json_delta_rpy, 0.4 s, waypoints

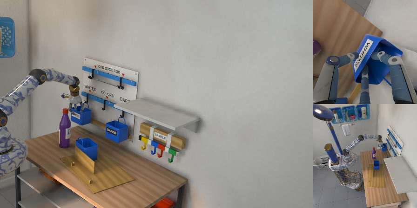R 711 176 986, 25 17 -95, 97 -1 25, 34, tips 0 -25 146, 22 14 146, -21 12 147. Base. Camera -629 -1523 1759, 77 57 -30, 62 -78 11

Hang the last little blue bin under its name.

{"arm": {"position": {"x": 0.2, "y": 0.1, "z": 1.7}, "grip": 0.27, "thumb": {"thumb_x": 0.0, "thumb_y": -1.0, "thumb_z": 0.1}, "index": {"index_x": 1.6, "index_y": 0.0, "index_z": 0.5}, "middle": {"middle_x": -2.0, "middle_y": 0.9, "middle_z": 0.1}}, "base": {"forward": -0.2, "left": 0.0, "turn_left": 0.0}}
